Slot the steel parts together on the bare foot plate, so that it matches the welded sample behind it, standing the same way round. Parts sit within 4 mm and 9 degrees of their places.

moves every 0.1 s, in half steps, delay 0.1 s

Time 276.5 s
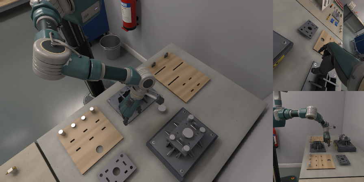C558 R489675315507600503428507431048t515504625i515590626m506544575r490541566l478539559e430586331

R474518375504500494500
R475522377506500493500
R477526383507500495500
R479532399505500496500
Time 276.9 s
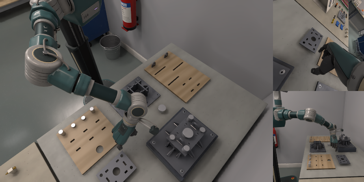C558 R484679290510599508428513431048t515503625i515590626m506544575r490541566l478539559e427592329

R485534422503500497500
R490530452
R496524478501500497500
R500514496499500498500
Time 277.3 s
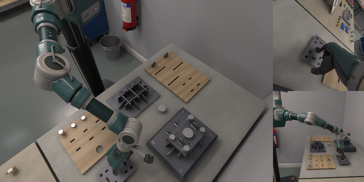C558 R481686275512599511429516432048t515503625i515590626m506544575r490541566l478539559e430599331

hold
hold
hold
hold
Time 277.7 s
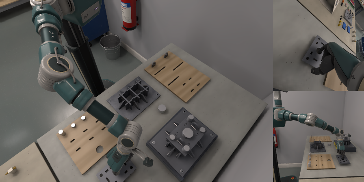C558 R481687274512599510429516432048t515503625i515590626m506544575r490541566l478539559e431600331

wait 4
R500496506
hold
R498496505
hold
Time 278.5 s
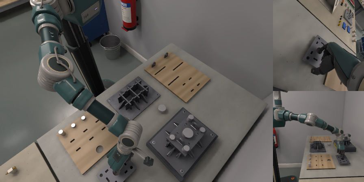C558 R481687274512599510429516432048t515503625i515590626m506544575r490541566l478539559e430599331

hold
hold
R499510503t500504500i500497500
R496522501
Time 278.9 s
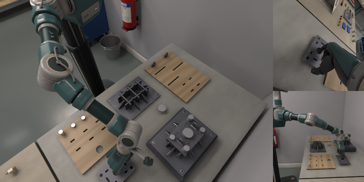C558 R481687274512599510429516432047t515504625i515589626m506544575r490541566l478539559e431600331

R496530501t500504500
R497526503t500503500i500497500
R497516503t500503500
R497506503t500503500i500497500
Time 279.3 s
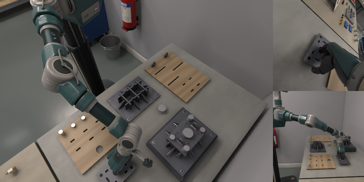C558 R481693274512599510429516432041t515509625i515585626m506544575r490541566l478539559e432603332

R499500503t500503500i500497500
Rt500498500i500497500
Ri500497500
Ri500496500
Ri500496500
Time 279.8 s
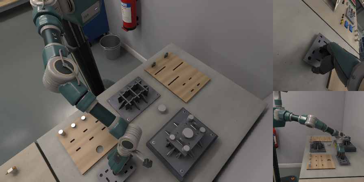C558 R481693274512599510429516432040t515508625i516580626m506544575r490541566l478539559e432604332

Ri500495500
R500496504i500495500
R500494504t500503500i500496499
R501486508t501512500i501488498m500500498r500500498l501500498
R501478515t501522498i502478495m500500497r500500497l501500497
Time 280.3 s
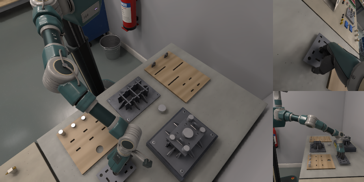C558 R481693274512599510429516432037t515509625i515577626m506544574r490541566l478539559e432603332

R505466535t502528495i503471492m500500497r500500497
R507458559m500500497r500500497l501500497
R515450591499500503500m500500497r500500497e482452492
R520444614m500500497r500500497l500500498e489450493
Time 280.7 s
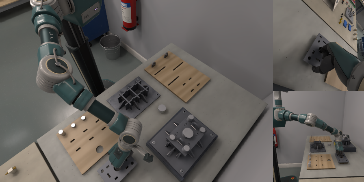C558 R482688282513599511429517432034t515512624i516577626m506544570r490540562l479539556e427596329

R522446626m500500497r500500497l500500498e497456499
R523450628e503466501
R522458631m500500497r500501497l500501498e515474505
R524460630500500504500e530478510
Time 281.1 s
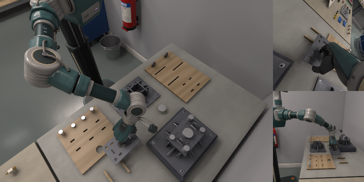C558 R487679306512599511429516432034t515512624i515577626m506544567r490540559l479539553e426588329

R523464633m500500497e535482513
R524464632m500501498r499501499l500501499e542486516
R523468635499498503500e553490521
R523472633e559492525
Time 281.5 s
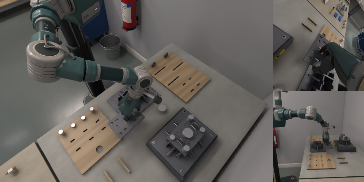C558 R491673332511599511429516432034t515512624i515577626m506544564r490542557l478541552e433584332

R523476633t501526496m500500499r500501499l500501499e565492531
R521484629500500504500e569498536
R518492615e568504538
R515502595
